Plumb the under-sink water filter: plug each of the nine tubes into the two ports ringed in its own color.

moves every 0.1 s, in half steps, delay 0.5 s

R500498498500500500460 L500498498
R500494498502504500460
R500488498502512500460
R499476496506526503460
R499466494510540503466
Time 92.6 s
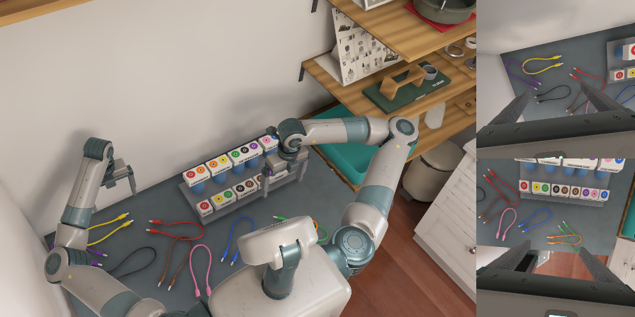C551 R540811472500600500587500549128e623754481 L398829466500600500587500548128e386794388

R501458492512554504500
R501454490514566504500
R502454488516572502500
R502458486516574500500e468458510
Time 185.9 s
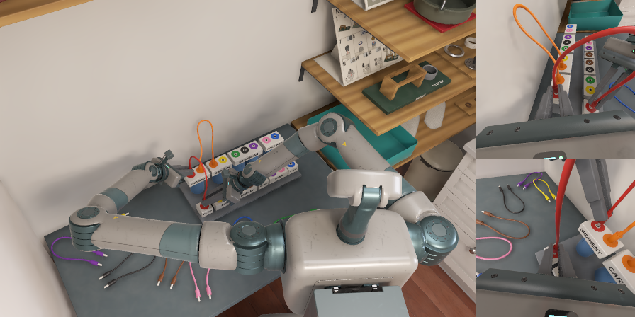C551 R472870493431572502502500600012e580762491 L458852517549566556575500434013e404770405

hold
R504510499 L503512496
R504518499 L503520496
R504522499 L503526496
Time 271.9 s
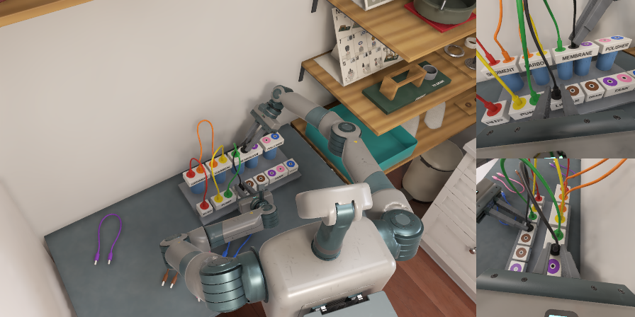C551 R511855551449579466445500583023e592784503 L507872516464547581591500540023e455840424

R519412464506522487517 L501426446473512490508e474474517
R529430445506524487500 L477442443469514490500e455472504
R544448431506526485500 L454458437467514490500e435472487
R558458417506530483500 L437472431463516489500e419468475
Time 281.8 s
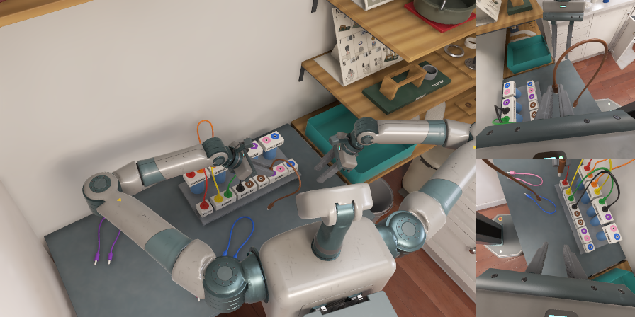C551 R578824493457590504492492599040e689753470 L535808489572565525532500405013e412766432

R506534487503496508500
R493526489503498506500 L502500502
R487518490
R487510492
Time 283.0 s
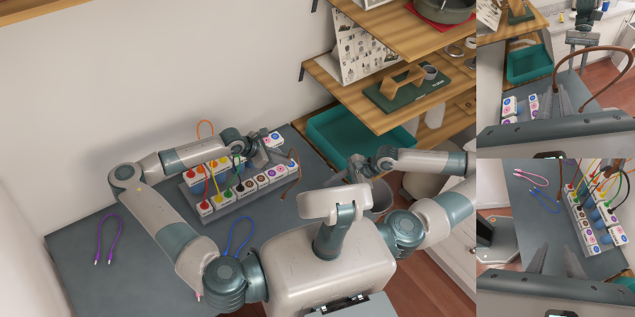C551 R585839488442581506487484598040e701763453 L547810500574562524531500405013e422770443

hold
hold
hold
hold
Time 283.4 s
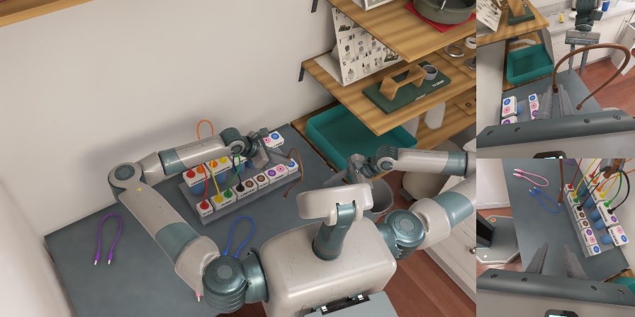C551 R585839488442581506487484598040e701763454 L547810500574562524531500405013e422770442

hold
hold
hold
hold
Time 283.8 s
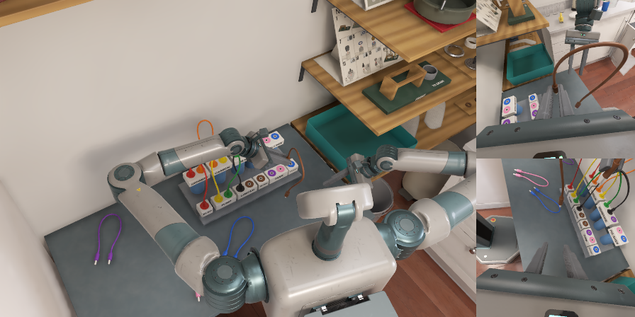C551 R585839488442581506487484598040e701763454 L547810500574562524531500405013e422770442

hold
hold
hold
hold
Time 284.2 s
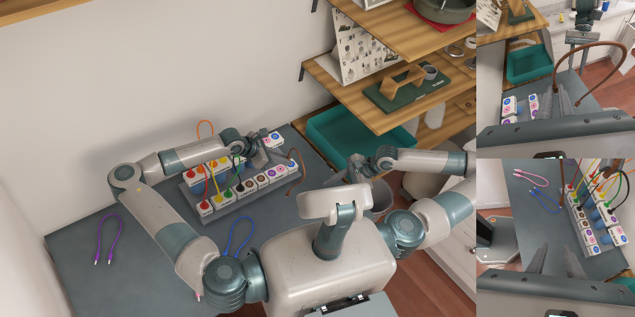C551 R585839488442581506487484598040e701763454 L547810500574562524531500405013e422770442

hold
hold
hold
hold
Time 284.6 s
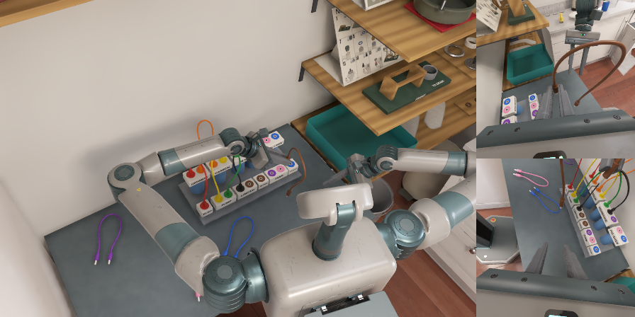C551 R585839488442581506487484598040e701763454 L547810500574562524531500405013e422770442

hold
hold
hold
hold
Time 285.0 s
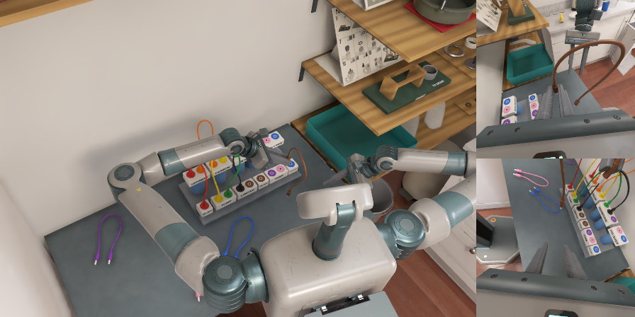C551 R585839488442581506487484598040e701763454 L547810500574562524531500405013e422770442

R488494496
R479486493
R461476491502500498500
R447468487e467484552
R437464486503500496500e453480564
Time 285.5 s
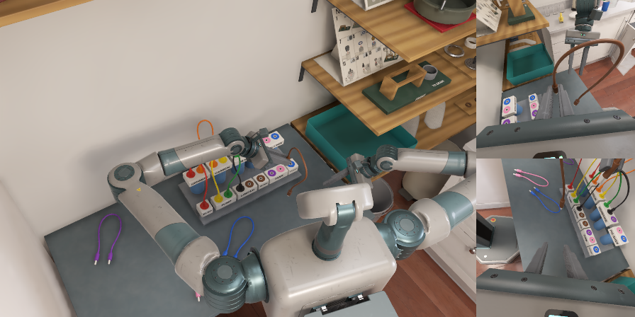C551 R585839488442581506487484598040e701763454 L547810500574562524531500405013e422770442

R433464485503500496500e446478570
R431466485503500496500e442480571 Le498498500
R429468485e438480570
R427480486
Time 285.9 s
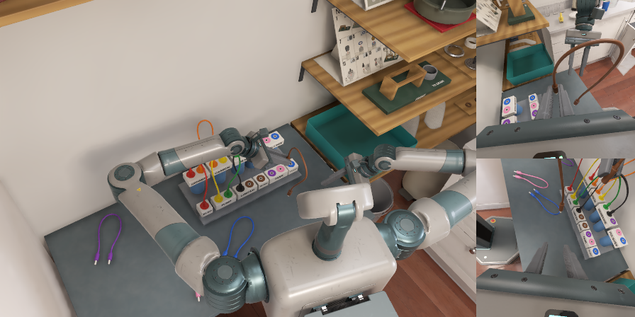C551 R581837487442582506487483598040e697761459 L547810500574563524531500405013e422770442

R427498488
R433516491500500500500
R440530496500500500497
R454532498
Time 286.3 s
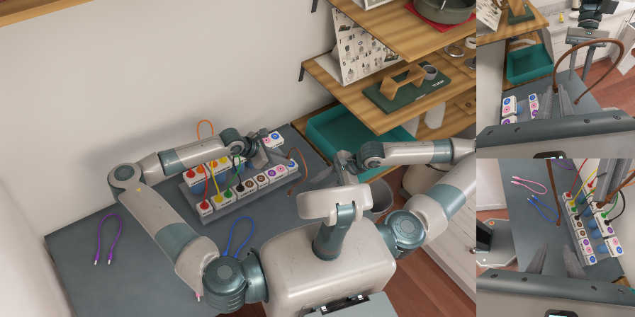C551 R569831485444583508487482597040e687757472 L547810500574562524531500405013e422769442

R464530497
R476520497502500500496
R484512498
hold
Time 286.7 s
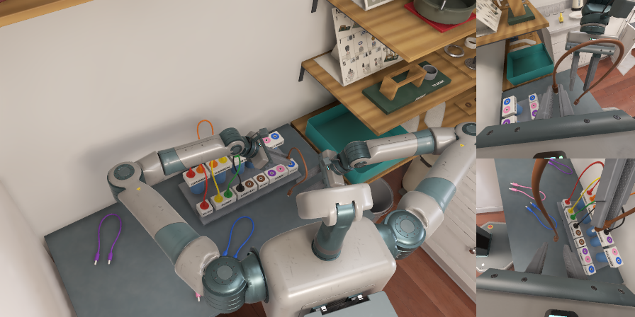C551 R556831484445583507486482597040e675758483 L547810500574563524531500405013e422769442

R496502497
hold
R498498498500500500467
hold
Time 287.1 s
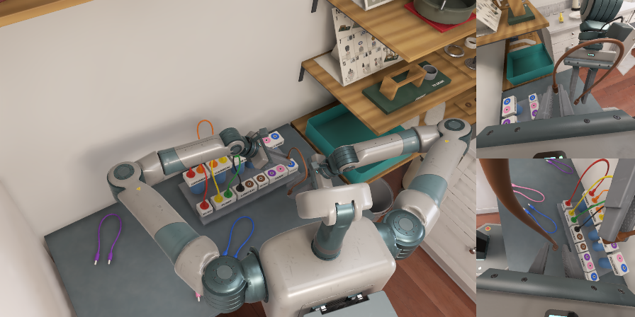C551 R550836484445583508486482597033e669761488 L547810500574563524531500405013e422769442

R498498498
hold
hold
hold
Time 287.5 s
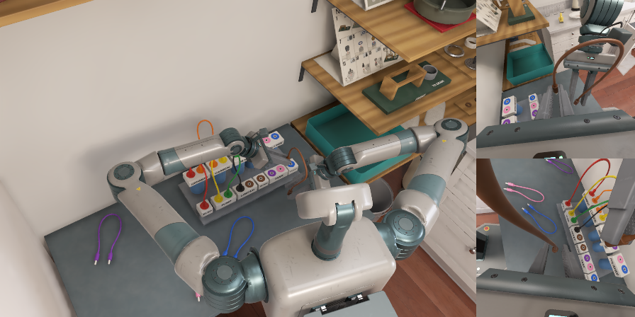C551 R549837484445583508486482597018e669762488 L547810500574562524531500405013e422769442

R500486498500498500500 L498484498500498498500
R500470502498494500500 L494472499500492498500
R494450515498488500500 L477458503500484500500
R488436533496480497500 L459462507500474500500
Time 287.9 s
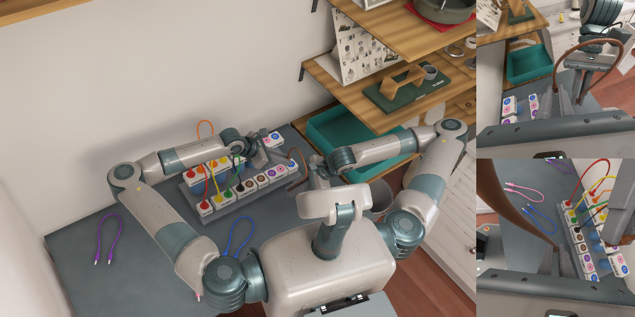C551 R549837484445583508486482597013e669762488 L547810500574562524531500405013e422769442

R480442558494472497500 L440494510502466498500
R473456581494464497500 L427536515502458498500
R469478595494460497500e443484533 L427564515500452498500
R469494597495458495500 L433574515500450498500
R469508595495458495500 L444576515502450498500
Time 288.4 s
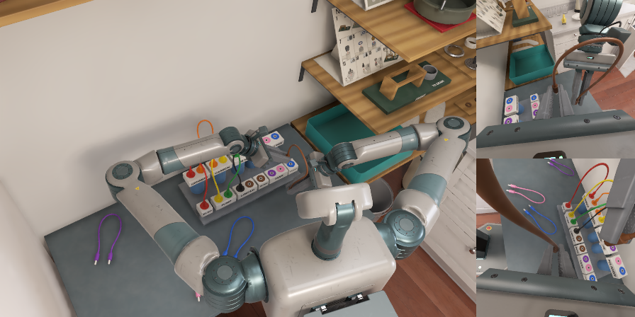C551 R549831486445583504482483597013e669756488 L545805500573562529537500407013e420765440

R472516589495456495500 L449578517502448498500
R471528585495456495500 L457580518502448498500
R469540581495456495500e381540545 L463582521502448498500
R468558572497458494500 L467586524502448500500
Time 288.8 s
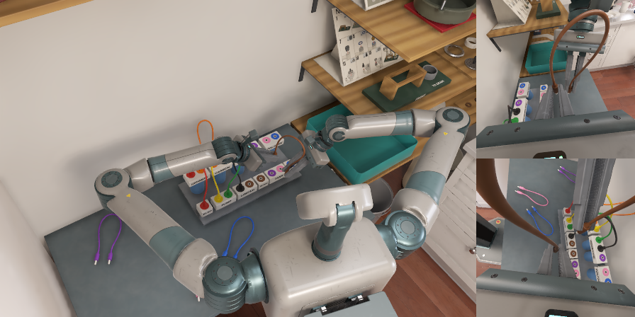C551 R545824501447584489460488591013e660751493 L532811503563562547560500420013e413773433

R467574562499458494500 L471590524504448501500
R470592544499460492500 L476596527504452501500e559602498
R470604528499464494500 L480602530502456500500e561596496
R475610509501472494500 L486604530502464500500e557582494
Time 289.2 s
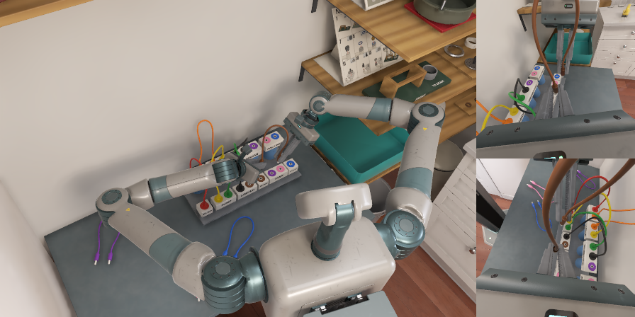C551 R539828518456585471436493577013e642758501 L523826507546561565582500443013e416792429

R476608495503482496500 L492602531502474500500e550570490
R483594488 L496590528e538552491
R488578484502496498500 L499574522e525534493
R492554485 L500552516
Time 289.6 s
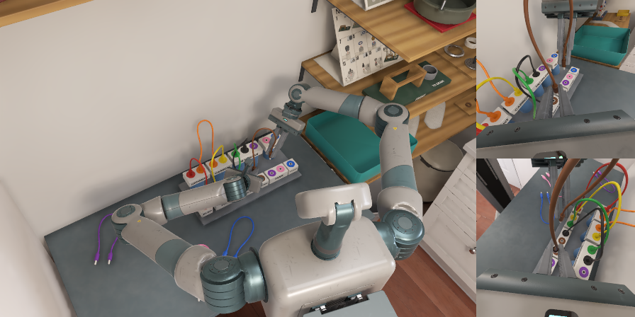C551 R533842529468585458418498557013e618769506 L518843512523560577596500471013e425811429

R494536487 L503532510500500500500
R497516494 L501516504
hold
hold
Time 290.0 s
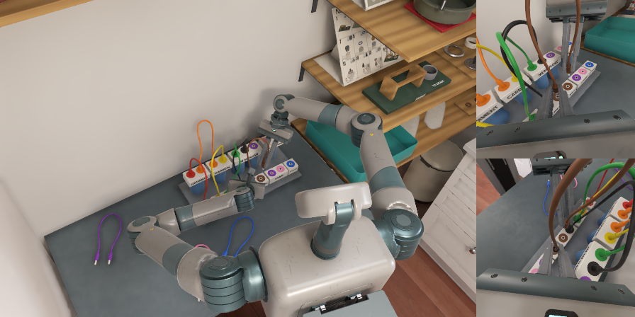C551 R529861528475586455412500548013e608779505 L517861518512559580599500485013e433822427

hold
hold
hold
R503498496 L502496500
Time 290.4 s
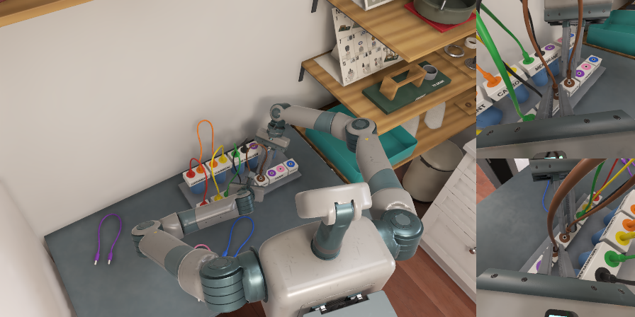C551 R528867527475586455412500548013e606782505 L517868520512559580599500486013e434824426

R504498497
hold
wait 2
R498502498 L502504502
R496506497 L501510504
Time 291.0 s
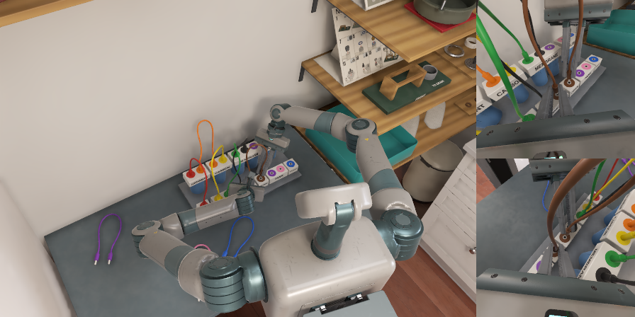C551 R528867527475586455412500548013e607782505 L517868520512559580599500485013e434824426

R498508498 L501514504
R500510498 L500514500
R500510498 L500512498
R501512496 L500510498
R501510496 L500508498
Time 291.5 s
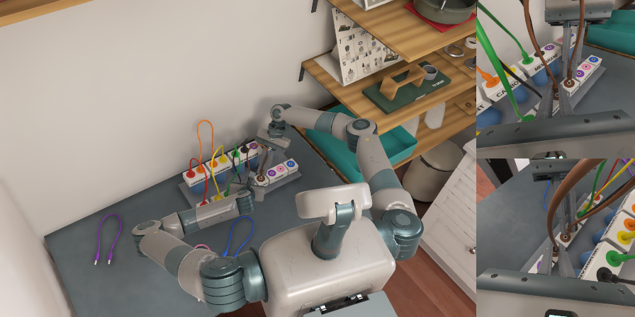C551 R528868527475586455412500548013e606782504 L517868520512559580599500485013e435824427

R500508498 L500510498
hold
R500506498
hold
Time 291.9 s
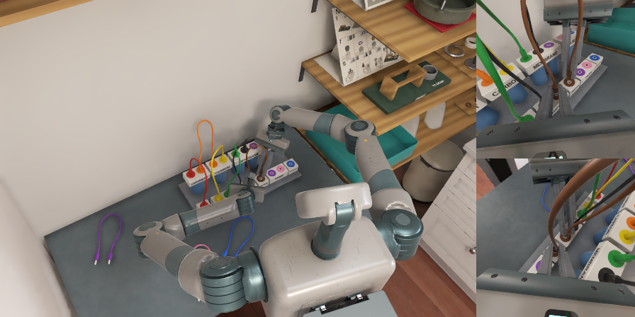C551 R528870527475586455412500548013e606784504 L517871521512559580599500485013e435825426

hold
L500510500
L500514500
L500514500
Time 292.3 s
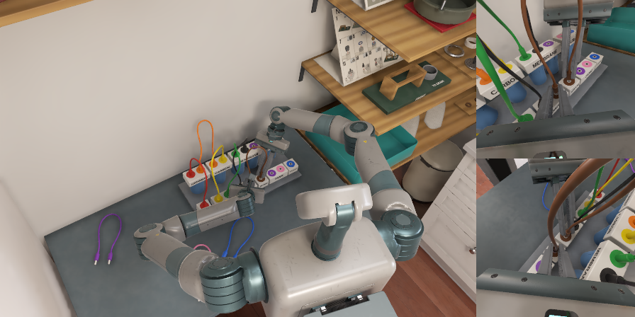C551 R528871527475586455412500548013e605784504 L517871521512559580599500485013e435826425

hold
hold
hold
L500502500
L498498500498500500510
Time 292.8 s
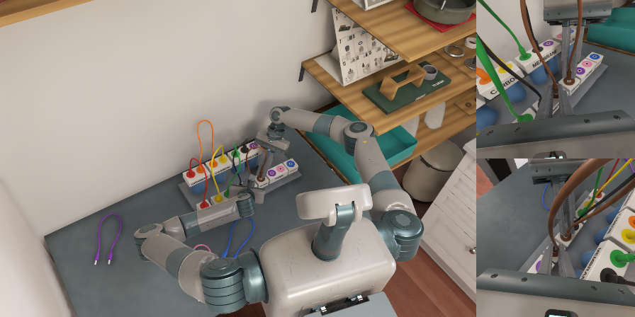C551 R528871527475586455412500548013e605785504 L517872521512559580599500485013e436826425

L498498500498500500508
L498496500500500500500
hold
hold
hold
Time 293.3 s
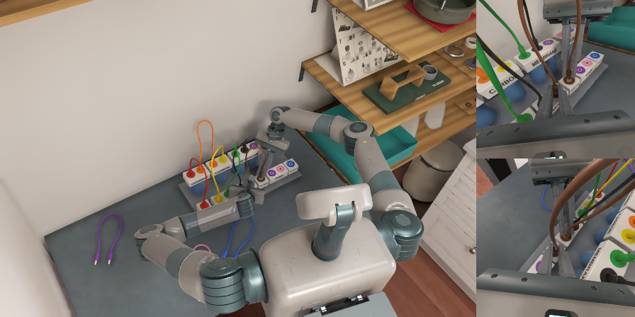C551 R528871527475586455412500548013e605785504 L517873521512559580599500485023e436826425

hold
L501494504
L503492508
L503490508
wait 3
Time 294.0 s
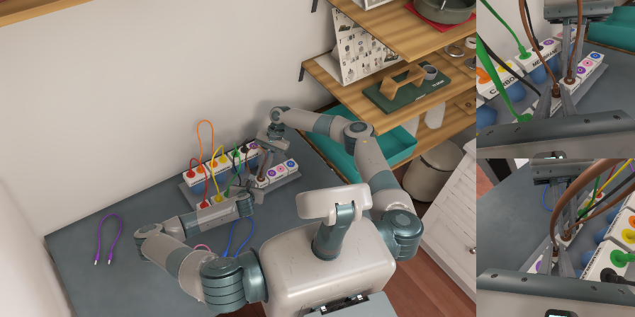C551 R528871527475586455412500548013e605785504 L517872521512559580599500485021e435826425

L500498498500500500479
hold
hold
hold
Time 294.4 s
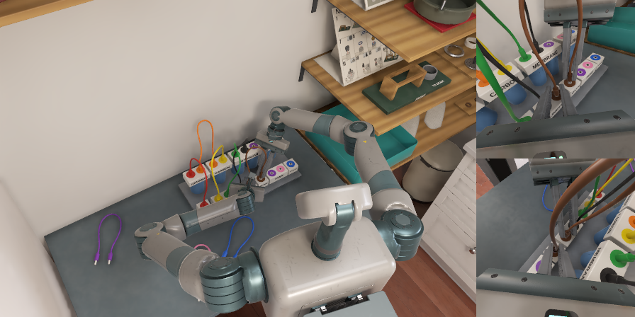C551 R528871527475586455412500548013e605785504 L517871522512559580599500485021e436825426

hold
hold
R500514498 L500506498
R500520498 L500514498e504502503
R500526498 L500522498e504504501
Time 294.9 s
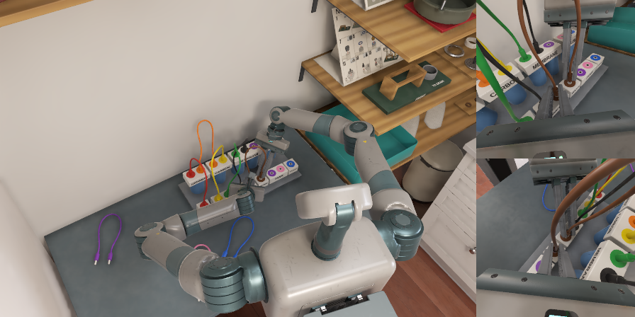C551 R528871527475586455412500548013e605785504 L517871522512559580599500485013e436825426

R500530498 L500528500
R500530498 L500532500
R500534498 L500536500
R500538498 L500540500
R500540498 L498544500
R500542498 L498544500
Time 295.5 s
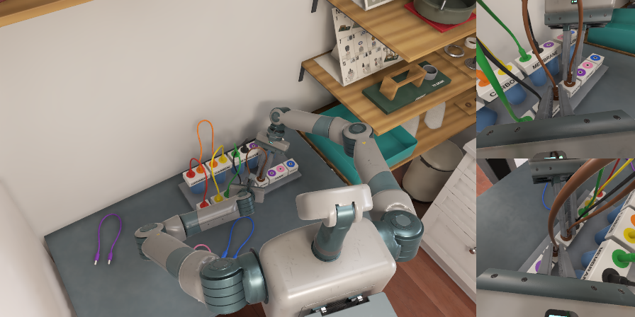C551 R528872527475586455412500548013e604786504 L517872522512557581599500486013e436826426

R500538498 L498538500
hold
hold
hold
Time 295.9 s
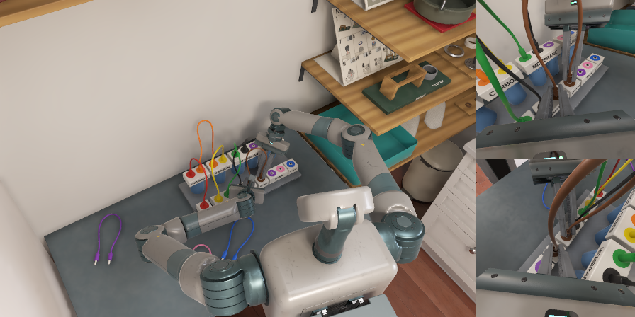C551 R528873527475585455412500548013e602787503 L517873522512557582599500485013e437827425

R502526500e500502500 L498528498
R502518500 L498520498
R502508500 L498510498
R502498500 L498500498
R502494500 L498494498
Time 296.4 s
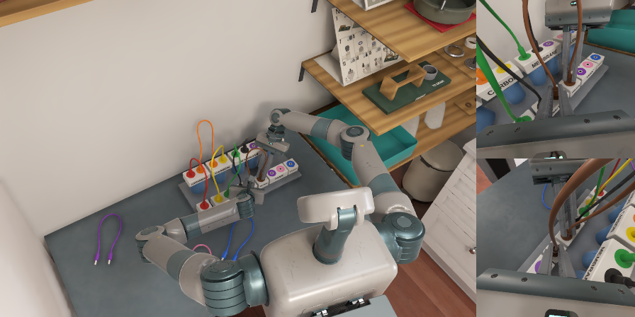C551 R528874527475585454412500548013e602788503 L517873522512556582599500485013e437827425

R502490500 L498492498
hold
hold
hold
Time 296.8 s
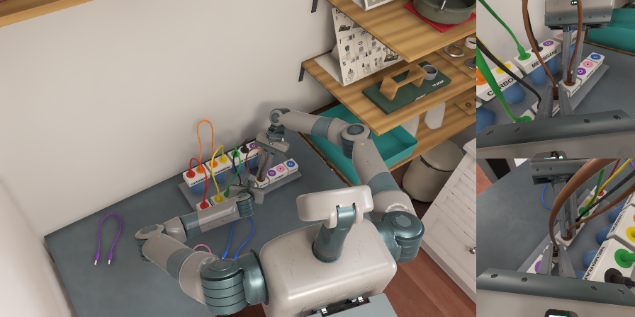C551 R528874527475585454412500548013e603786504 L517873522512558580599500485013e436826426

R502494500502500500510 L498494498502500502510
R502496500 L498498498
hold
L499502496
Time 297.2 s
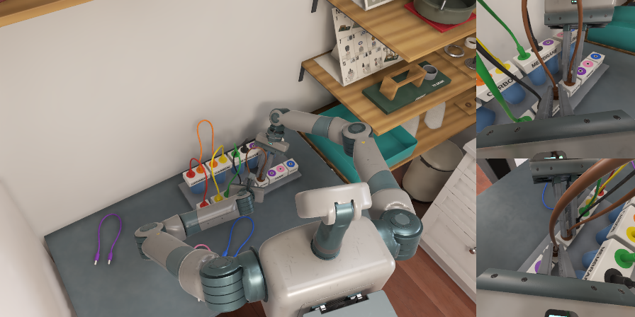C551 R528874527475586454412500548013e605786504 L517873522512559579599499485013e436826426

R503490504 L498492488
R508472513 L496480471e486492496
R515440526 L493458445e474488486
R522414535 L490438422e464482481
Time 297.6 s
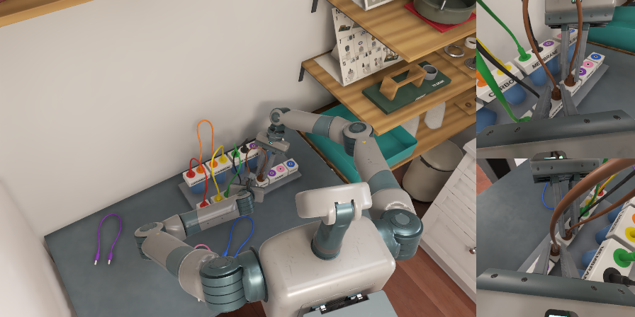C551 R528873527475586455412500548023e605785504 L517873522512559580599500485023e436826426

R528388546502494498500 L491416404494500499500e459472487
R531372553504486497517 L485406401488502500511e458454498
R531364555508480497500 L456416420475504503500
R531362553509478495500e459424503 L421440439465506507500
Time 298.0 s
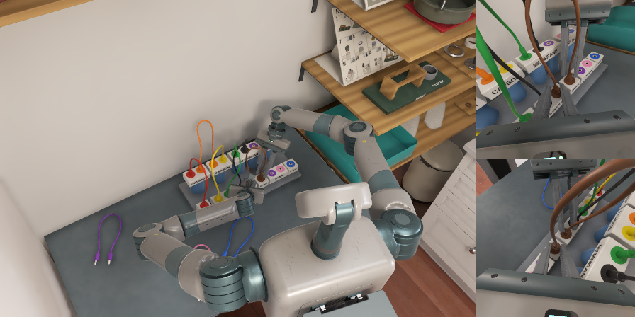C551 R530869530475586455412500548023e605783504 L516869518512559580599501485023e433825424

R538364547509476495500e460422501 L392466449457508508500
R545366542511476495500e464420501 L378482447450510510500
R568378531511476495500 L372490443448510511500
R588396518510478497500 L373494439446510513500
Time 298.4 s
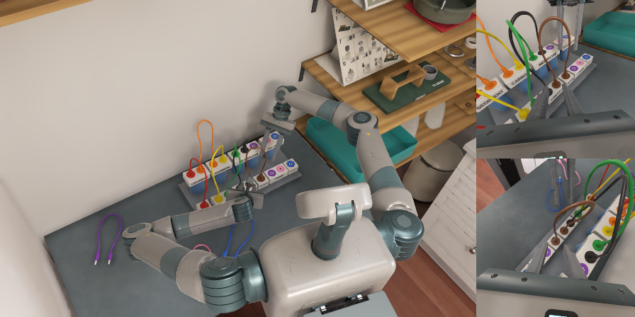C551 R535847539479587456409500542040e604771506 L513854501512564576599500484034e425817423

R601430501506482499500 L376494435444510513500
R596462491504486499500 L376496433444510513500e460422466
R575486484502490498500 L376496433444510515500e469432474
R548496486 L372498432446510515500e479448479
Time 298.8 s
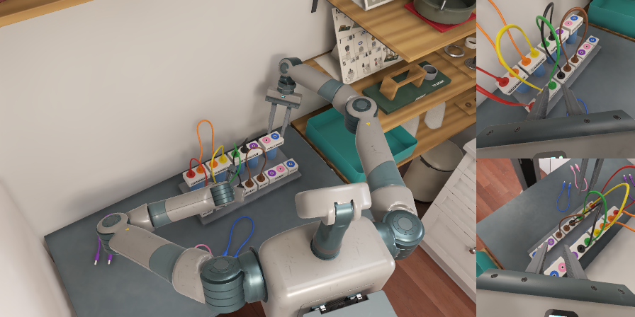C551 R543823548488590459404500528040e602756506 L492850492511584554598501479034e409798418

R526500489 L370500434448510515500e484460484
L366502434449508517500e489466490
L365504436449508517500
L363504437451508520500
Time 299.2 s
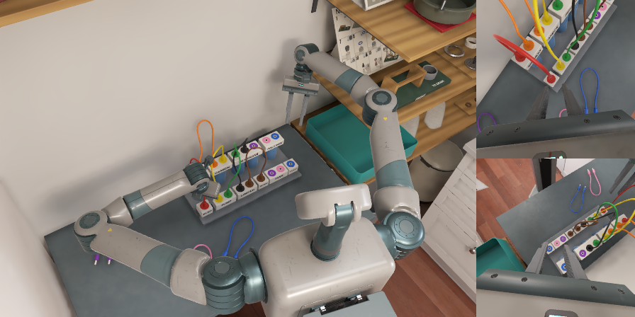C551 R559814548493592462402500518040e617749506 L469849480506597522596500472034e400784410

L363508441453510518500
L362512445455510518500
L360522449457508518500e506488517
L359530453459508521500e510480530
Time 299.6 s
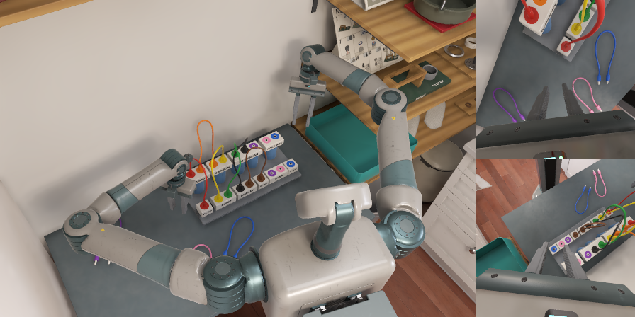C551 R562814547493592462402500517040e621748505 L445850469497599491594500466034e397777407

L364542460463508519500e515482538
R502498498 L374554465467508518500e520502543
L399564474474506515500
L428570482480506513500
